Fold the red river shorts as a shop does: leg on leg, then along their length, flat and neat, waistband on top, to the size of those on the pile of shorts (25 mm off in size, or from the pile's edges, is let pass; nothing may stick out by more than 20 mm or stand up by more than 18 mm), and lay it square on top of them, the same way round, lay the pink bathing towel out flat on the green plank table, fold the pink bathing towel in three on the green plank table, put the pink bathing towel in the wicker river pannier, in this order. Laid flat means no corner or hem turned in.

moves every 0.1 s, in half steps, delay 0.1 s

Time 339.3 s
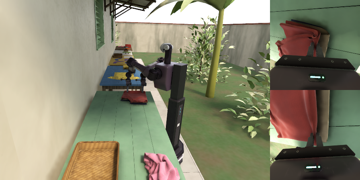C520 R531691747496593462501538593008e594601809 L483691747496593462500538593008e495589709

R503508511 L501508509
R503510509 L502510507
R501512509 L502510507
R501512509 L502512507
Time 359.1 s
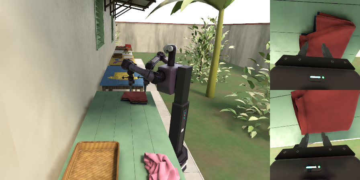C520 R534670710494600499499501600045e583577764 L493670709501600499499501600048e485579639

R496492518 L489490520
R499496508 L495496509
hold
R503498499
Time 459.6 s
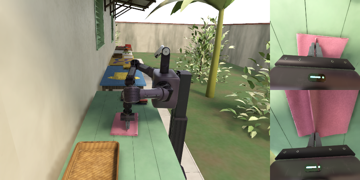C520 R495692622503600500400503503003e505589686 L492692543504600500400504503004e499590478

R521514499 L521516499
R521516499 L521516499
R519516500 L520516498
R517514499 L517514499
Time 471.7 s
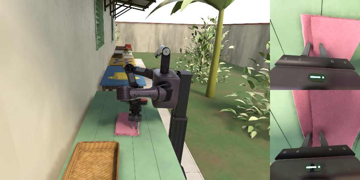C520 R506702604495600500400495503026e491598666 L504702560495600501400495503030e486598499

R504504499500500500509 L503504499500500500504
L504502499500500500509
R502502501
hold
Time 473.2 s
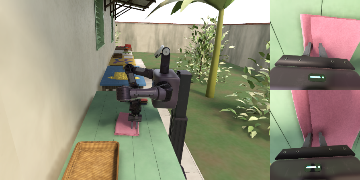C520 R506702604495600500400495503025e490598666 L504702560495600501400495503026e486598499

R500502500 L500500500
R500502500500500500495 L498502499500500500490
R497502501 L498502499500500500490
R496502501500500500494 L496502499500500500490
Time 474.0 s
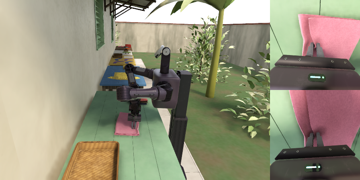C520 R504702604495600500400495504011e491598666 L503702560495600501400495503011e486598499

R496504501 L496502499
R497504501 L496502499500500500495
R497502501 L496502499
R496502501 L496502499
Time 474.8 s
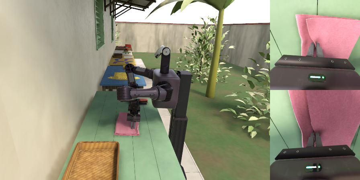C520 R503702604495600499400495503005e491598667 L501702560495600501400495504008e486598498

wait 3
R499500502 L501500498
R501498503 L503496499
R504494501 L504492499
R504490501502500501500 L504490499
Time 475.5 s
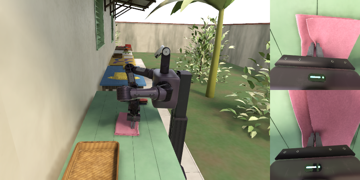C520 R503702604495600499400495503005e491598667 L501701560495600501400495503006e486597498

R508488501 L509488499
R510488501 L511488499
R510490501500500500495 L511492499499500497500
R511492499501500498500 L513494500499500497490
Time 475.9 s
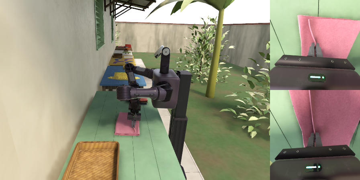C520 R504699604495600500400495503004e491596667 L503699560495600501400495503004e486596498

R515494501 L513494500499500497500
R517496499499500496500 L515496499
R515498499e501496498 L517496499501500498500
R515498499501500498500 L517498499501500496500
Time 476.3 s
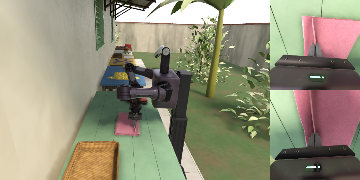C520 R507698604498600500400498503003e491596667 L505698560497600500400497503003e486596498

R513498500501500498500 L513498500
R509500499 L509498499
R506500500
L502500501
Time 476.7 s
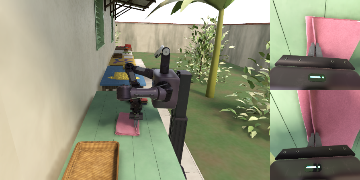C520 R509698604498600500400498503003e491595666 L507698560499600501400499503003e486596498

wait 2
R502498501500500500510 L503500499500500500510
R504498499500500500517 L504498499500500500516
R509498499 L508498501e499494508
R509498499500500500532 L509498499500500500531
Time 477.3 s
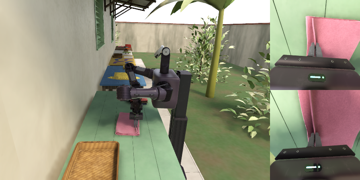C520 R509698604498600500400498503003e491595666 L508698560499600501400499503003e486596498

R508498501 L511498499
R508498501500500500534 L510498501500500500519
R509498499 L508498501
R509498499500500500511 L508498501500500500506
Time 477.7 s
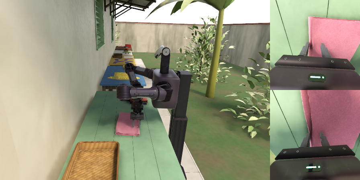C520 R511698604499600500400499503043e491595666 L509698560499600501400499503048e486595499

R509500499 L508498501
R506500500
hold
L503500499
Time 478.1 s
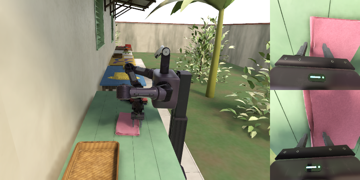C520 R512698604499600500400499503054e491596665 L511698560499600501400499503054e486595499

hold
hold
hold
R502492501 L503492499
R501482503500500500497 L501482496500500500497
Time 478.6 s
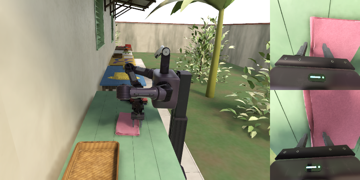C520 R512698604499600500400499503054e491596665 L511697560499600501400499503054e486596499

R499472508 L498472493
R496464511501500498500 L495464490499500497500
R496460513 L494460487
R493460516501500498500 L491460482
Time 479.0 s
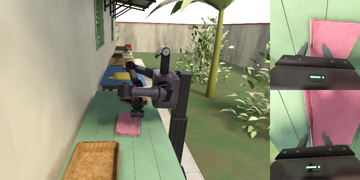C520 R511691606499600500400499503051e493592669 L510691558500600500400500503051e488592496

R489462522 L488462479
R488464523e529472539 L487462477
R488466523e530474537 L485466476
R488470523 L485472476
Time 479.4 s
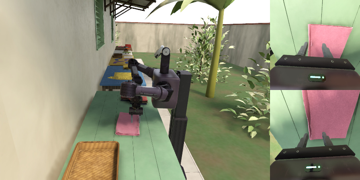C520 R508683611500600500400500503051e499586677 L506682553500600500400500503051e493586488

R489480520 L489480482
R491488514 L493486489
R496494507 L496494494
L499498497
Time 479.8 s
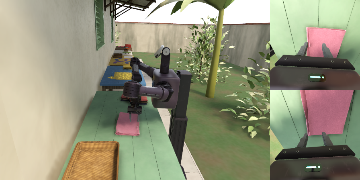C520 R506679614500600500400500503051e504583683 L504678550500600500400500504051e498584481

hold
hold
B499500500
B491500500
B477500500
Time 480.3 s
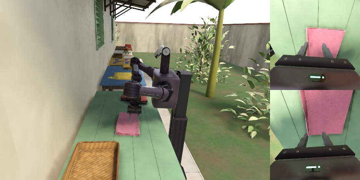C520 R506679614500600500400500503051e504583683 L504678549500600500400500503051e498584481

B468500500
B471500500
B484500500
hold
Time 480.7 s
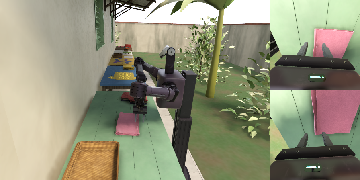C520 R519678614500600500400500503051e516583682 L517678549500600500400500504051e510584481

hold
hold
hold
hold
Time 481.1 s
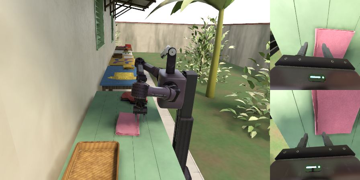C520 R517679614501600500400501503051e516583682 L515679549501600500400501503051e510584481

hold
hold
hold
hold
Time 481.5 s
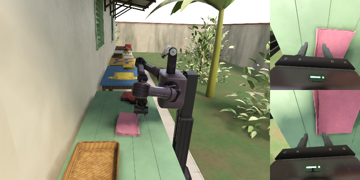C520 R519678614500600500400500503051e517583682 L517678549500600500400500504051e510584481

R500504500499500502500 L498506499499500502500
R497512501500500506500 L497512501501500504500
R491522501501500509500 L493520502501500509500
R485528499501500511497 L487528500501500511497
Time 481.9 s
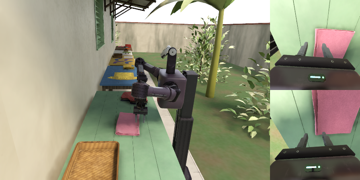C520 R517680614498600500400498503051e516584682 L515680549499600500400499503051e510585481

R485534499500500513500 L485536501500500513500
R487538502499500515500 L485538501499500515500
R489538503499500515500 L489538501499500515500
R494538500500500513500 L494540500500500513500
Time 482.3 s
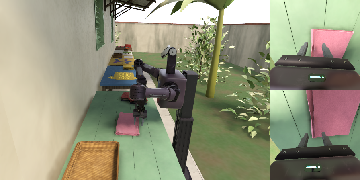C520 R514688614489599500401489503048e513589680 L512688549489599500401489504050e507589484

R498538499501500509500 L498540499501500509500
R500538500501500504500e487522489 L500540500e492522510
R501538498e492520493 L502538501
R502534501 L502534501
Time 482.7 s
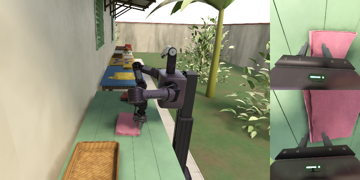C520 R513697614483598501402483503048e510594677 L511697549483599501402483503048e504595487

R504526501 L502524501
R503516499 L502514501
L503506499
hold
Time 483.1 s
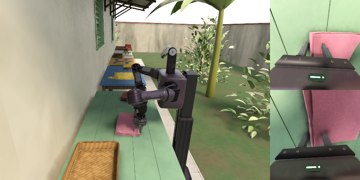C520 R513703614482598501402482503048e509598676 L510703550483599501402483503048e503599488

hold
R502502501500500500495 L502502501500500500496
R502502501500500500490 L502504501500500500491
R500502500 L500502500
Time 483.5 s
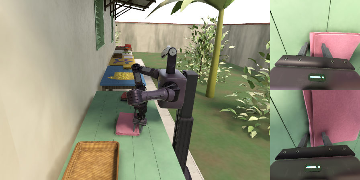C520 R513703614482598501402482503048e509598676 L511703550482598501402482503048e503599488

R498502499500500500487 L498502499499500502486
R498502499499500502500 L498502499
R498502499501500504493 L498502499499500502493
R496502501501500504500 L496502499501500504500
